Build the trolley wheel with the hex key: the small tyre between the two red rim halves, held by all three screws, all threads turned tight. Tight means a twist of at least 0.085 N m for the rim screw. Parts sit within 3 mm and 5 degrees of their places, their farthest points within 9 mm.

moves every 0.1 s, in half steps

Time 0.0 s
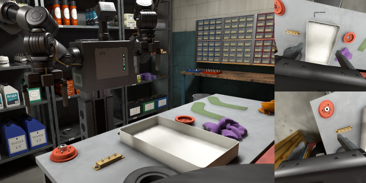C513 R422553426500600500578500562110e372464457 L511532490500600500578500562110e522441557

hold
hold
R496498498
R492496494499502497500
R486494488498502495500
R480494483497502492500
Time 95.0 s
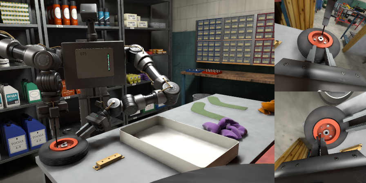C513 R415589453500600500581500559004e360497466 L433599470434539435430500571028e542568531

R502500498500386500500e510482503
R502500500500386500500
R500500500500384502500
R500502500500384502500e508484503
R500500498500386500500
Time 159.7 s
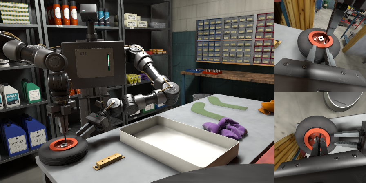C513 R420591464500600500568500573004e364499466 L433599470434539435430500571028e542568531

R500506498500494500500
R500502498500486500500
R500494498500484500500
R500486496500486500500
R503480494500480500500
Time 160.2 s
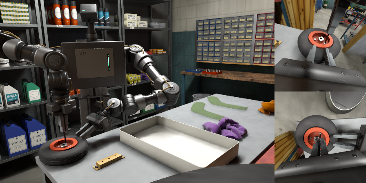C513 R420589464500600500560500580004e364498466 L433599469434539435430500571028e542568531

R507480489500470500500
R515488477500462500500e516480504
R520494468500460500500
R520498468500460500500
R515500475500460500500
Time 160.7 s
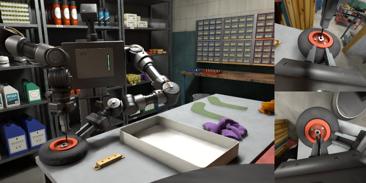C513 R424587458500600500531500595004e367494466 L433599469434539435430500571028e542568531

R508502485500456500500
R503500492500444500500
R502500496500422500500
R502502496500400500500e508480505
R502502496500390500500
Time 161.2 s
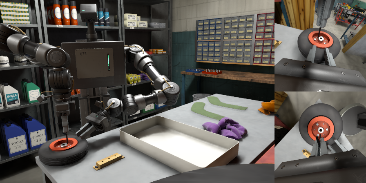C513 R424587456500600500466500594004e370492467 L433599469434539435430500571028e542568531

R500500496500388500500
R500500496500388500500
R500500496500386500500e509478507
R502502496500386500500
R502502496500388500500
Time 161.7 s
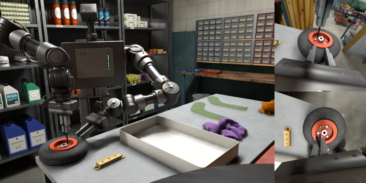C513 R425587456500600500403500523004e372487468 L433599470434539435430500571028e542568531

R502502496500386500500
R500500496500386500500e500498500
R500500496500386500500
R500502496500388500500e498502500
R502502496500388500500
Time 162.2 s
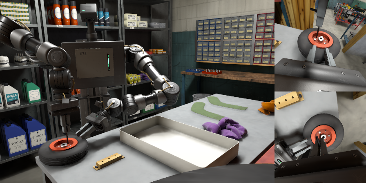C513 R425587455500600500428500430004e373486469 L433599470434539435430500571028e542568531

R500502496500388500500
R501502494500386500500e498504498
R502502496500386500500
R500504496500388500500e500504498
R500502496500388500500e498506498
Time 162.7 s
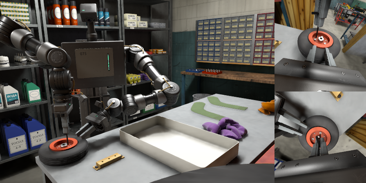C513 R425587454500600500519500402004e374486469 L433599469434539435430500571028e542568531

R502502496500388500500
R503504494500388500500e500508498
R501502494500402500500
R500504496500420500500
R500500498500446500500
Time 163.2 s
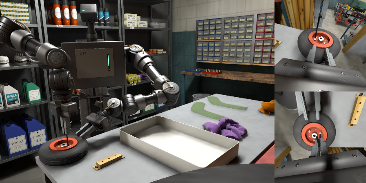C513 R426588454500600499586499449004e374486469 L433599469434539435430500571028e542568531

R500502500500470500500
R500500500500488500500
R500502498
hold
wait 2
R500502500500498500500
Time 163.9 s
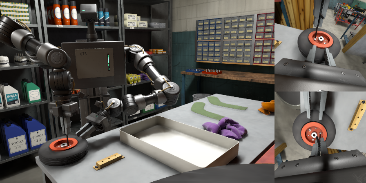C513 R426588454500600499590499456004e374486469 L433599470434539435430500571028e542568531

R502506500
R502510500
R502512498
R502510498
R500508498
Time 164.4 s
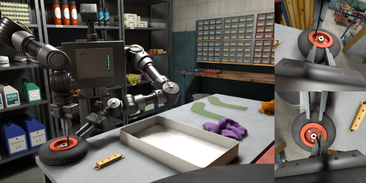C513 R426590454500600500590499457004e375487468 L433599470434539435430500571028e542568531

hold
hold
R500502498500522500500
R500502498500548500500
R500502500502580500500
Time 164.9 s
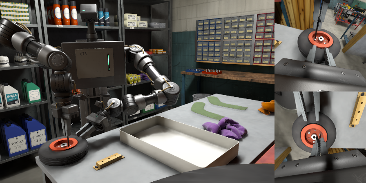C513 R426590454500600499579500439004e375488468 L433599470434539435430500571028e542568531

R498502500502602500500
R498502500500612500500
R498502500500616500500
R500502500500616500500
R500502500502618498500
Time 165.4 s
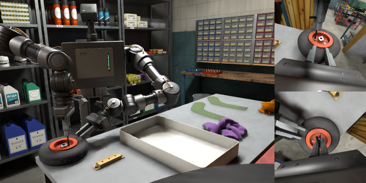C513 R426590454500600499492499400004e372494466 L433599470434539435430500571028e542568531

R498502500502616498500e492518495
R498502500502614500500
R500502500500614500500
R500502502500616500500e498512498
R500502500500616500500e504498500
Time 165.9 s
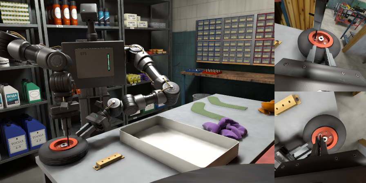C513 R426590454501600499411500454004e370498465 L433599470434539435430500571028e542568531

R500502500502616500500
R502502500502616500500e504498500
R502502500502616500500e504496500
R502502500502614500500
R502502500502616500500e500500500
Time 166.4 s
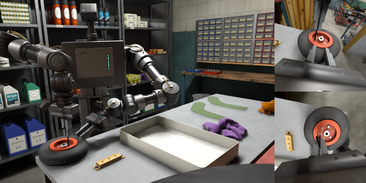C513 R426590454500600499414500551004e371498465 L433599469434539435430500571028e542568531

R500502500500616498500e500494502
R500502500500616498500
R502502498502616500500e500506498
R502502498502616500500e504498500
R500502498502616498500
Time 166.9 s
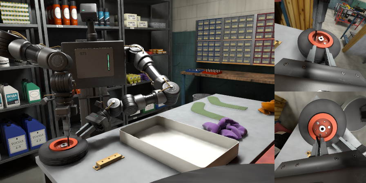C513 R427590454500600499499501600004e371498465 L433599469434539435430500571028e542568531

R500502498500614498500e500502500
R500502498500616498500e502498500
R500502498500610500500
R500500498500592500500
R500500498502568498500e494504499
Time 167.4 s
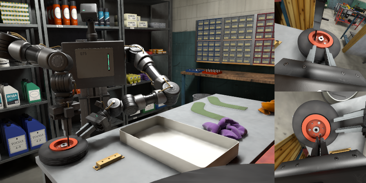C513 R427590454500600499579501562004e371499465 L433599470434539435430500571028e542568531

R500496498502538498500
R500492498500514500500
hold
hold
hold
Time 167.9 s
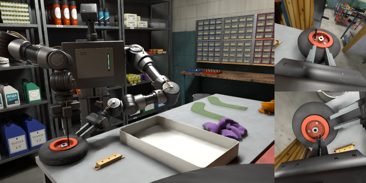C513 R427589454500600499585500553004e371498465 L433599470434539435430500571028e542568531

hold
hold
R500498500500478500500
R500498500500452500500
R500498500500420500500
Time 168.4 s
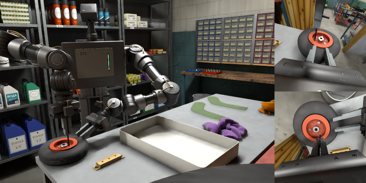C513 R426589454500600499571500570004e371498465 L433599470434539435430500571028e542568531

R500500500500398500500
R502500498500388500500e508480505
R500500498500384500500
R500500500500384500500
R500502500500384500500e510480505
